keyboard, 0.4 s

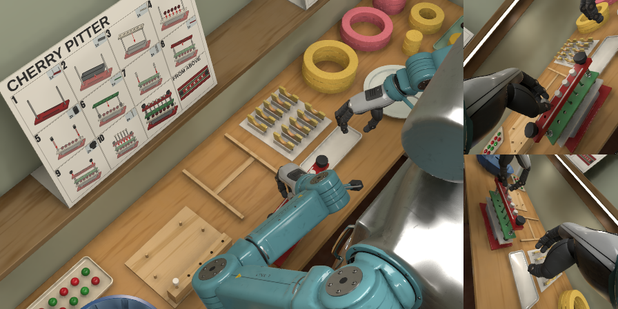R 306 1180 919, -7 100 0, -100 -7 4, 37, tips 15 21 124, 24 73 125, 7 73 125. L 135 1189 729, -4 100 6, 54 7 -84, 5, tips 16 -36 124, 24 -56 125, 6 -56 125. Base. Camera 1383, 0 82 58, 100 0 0

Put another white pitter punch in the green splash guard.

R> x1 L> d1 f16 x5 thumb 0 -1 -1
